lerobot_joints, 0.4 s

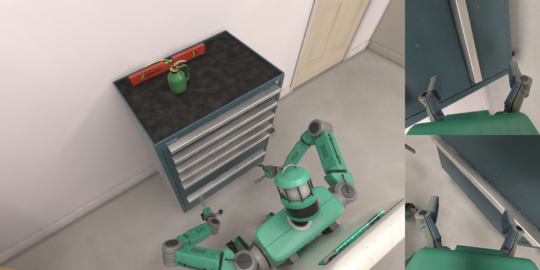R joints 102 32 24 122 -33 43 134, 464 -166 493, 60 55 -58, 68 -73 0, 112. L joints 71 47 54 114 -23 60 33, 501 238 438, 85 -19 -48, -49 1 -87, 116. Torso joints 13. Base. Camera -54 440 2039, 53 -25 -81, -53 -84 -8
{"right_j1.pos": 101.9, "right_j2.pos": 32.3, "right_j3.pos": 24.4, "right_j4.pos": 121.7, "right_j5.pos": -33.1, "right_j6.pos": 43.0, "right_j7.pos": 134.0, "right_grip.pos": 96, "left_j1.pos": 70.6, "left_j2.pos": 46.6, "left_j3.pos": 54.5, "left_j4.pos": 113.9, "left_j5.pos": -23.5, "left_j6.pos": 60.3, "left_j7.pos": 32.8, "left_grip.pos": 100, "t1.pos": 13.3, "forward.pos": 0.0, "left.pos": 0.0, "turn_left.pos": 0.0}

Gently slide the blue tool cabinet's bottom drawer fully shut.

{"done": true}
